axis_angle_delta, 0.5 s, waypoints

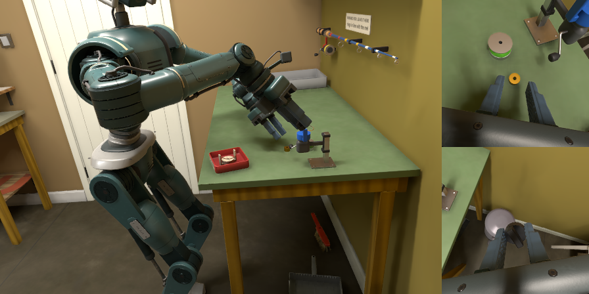R 537 -252 224, 67 -1 -75, 46 -79 42, 28. L 486 80 60, 60 -31 -74, -46 -89 0, 33. Base. Camera 483 -991 503, -18 90 -41, 98 15 -10

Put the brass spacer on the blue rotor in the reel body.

right position: 0.0 0.0 0.0; gripper: 2.2
left position: 0.5 -0.3 -1.5; rotation: 0.99 -0.08 0.08 0.5; gripper: 2.8
base: 0.0 0.0 0.0
